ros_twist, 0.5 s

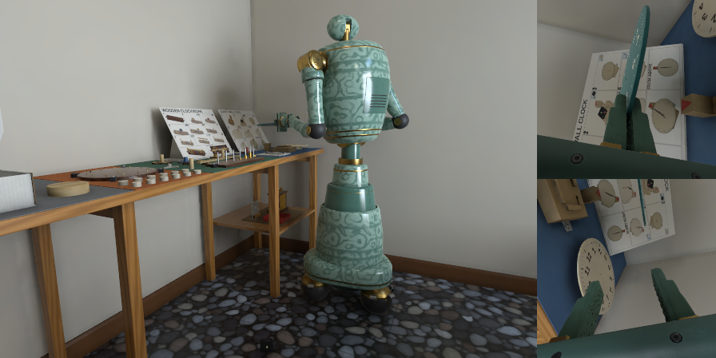R 384 -142 954, 87 46 -17, 16 6 99, 55. L 494 116 977, 96 -28 -7, -7 3 -100, 3. Base. Camera -1174 1390 983, 80 -58 -17, -59 -81 -2

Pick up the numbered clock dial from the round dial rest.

right_twist: {linear: {x: 0.000, y: 0.000, z: 0.000}, angular: {x: 0.00, y: 0.00, z: 0.00}}
right_gripper: {position: 0.055}
left_twist: {linear: {x: 0.000, y: 0.000, z: 0.000}, angular: {x: 0.00, y: 0.00, z: 0.00}}
left_gripper: {position: 0.000}
cmd_vel: {linear: {x: 0.048, y: -0.044}, angular: {z: -0.044}}
